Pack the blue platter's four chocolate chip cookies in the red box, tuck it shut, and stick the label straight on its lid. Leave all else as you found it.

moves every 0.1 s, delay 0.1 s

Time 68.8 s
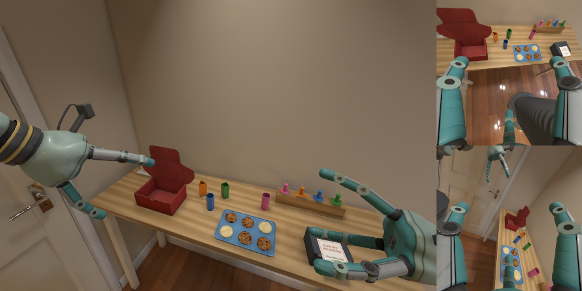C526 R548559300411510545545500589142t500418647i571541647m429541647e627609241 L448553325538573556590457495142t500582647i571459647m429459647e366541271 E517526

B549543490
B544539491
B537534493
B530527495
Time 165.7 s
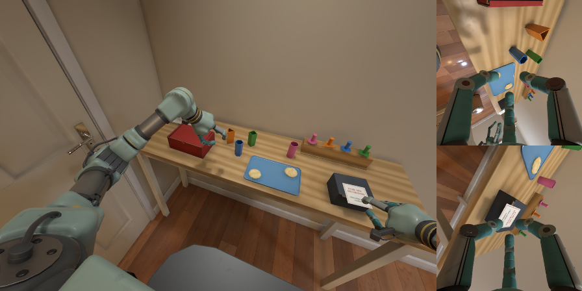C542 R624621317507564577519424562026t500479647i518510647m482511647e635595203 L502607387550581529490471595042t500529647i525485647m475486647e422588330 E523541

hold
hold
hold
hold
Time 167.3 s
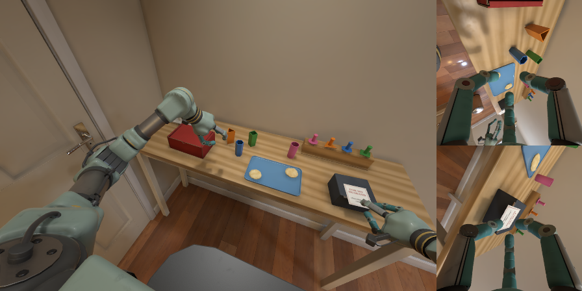C542 R625626317509553584516416552026t500479647i518510647m482511647e629602198 L502606386550581530491471595042t500529647i525485647m475486647e421588330 E523541

R504520508514501495500
R505515513511500496500
R506510517508500497500
R506506517505500498500
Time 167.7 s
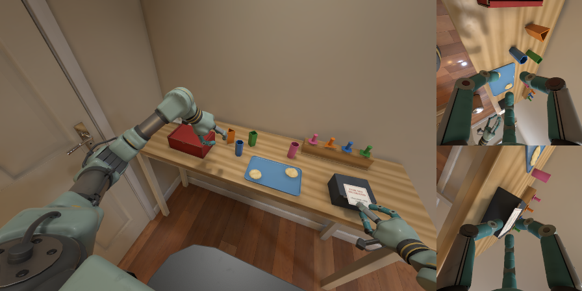C542 R627632321512541591512409539026t500479647i518510647m482511647e623611197 L502606386550581530491471595042t500529647i525485647m475486647e421588331 E523541

R505503516503500499500
hold
hold
R500499501
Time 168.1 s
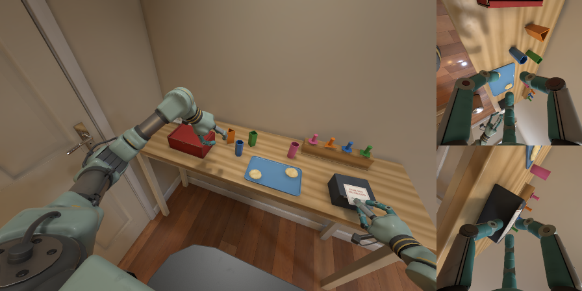C542 R628634325512537592511407536026t500479647i518510647m482511647e622612200 L502606386550581530491471595042t500529647i525485647m475486647e421588330 E523541

Rt500505500i496498500m504497500
Rt500506500i495497500
Rt500506500m505497500
Rt500506500i495497500m505497500
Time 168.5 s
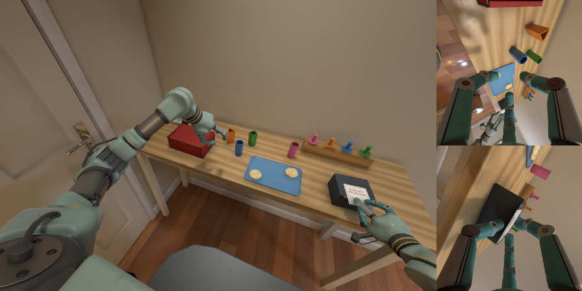C542 R628634326512537592511407536018t500483647i515509647m485509647e622612201 L502606386550581530491471595042t500529647i525485647m475486647e421588330 E523541

Rt500506500i495497500m505497500
Rt500506500i495497500m505497500
Rt500506500i495497500m505497500
Rt500506499i495497499m505497499
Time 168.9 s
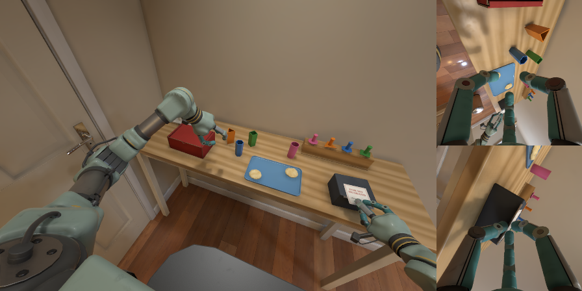C542 R628634326512537592511407536006t500490647i510506647m490506647e622612201 L502606386550581530491471595042t500529647i525485647m475486647e421588330 E523541

Rt500506499i499499499m506496499
Rt500504497i495497497m505496497
Rt500507495i492494494m508493494
Rt500508495i491493494
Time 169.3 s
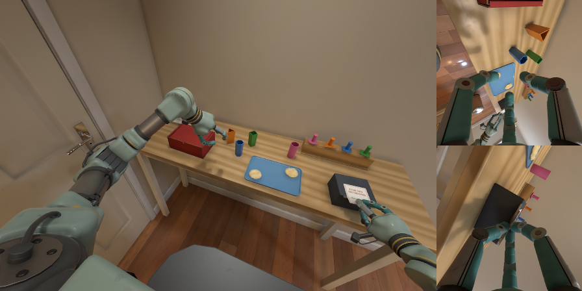C542 R628634326512537592511407536002t500491647i508506647m493506648e622612201 L502606386550581530491471595042t500529647i525485647m475486647e422588331 E523541

hold
hold
R498494497
R498487495m508494495
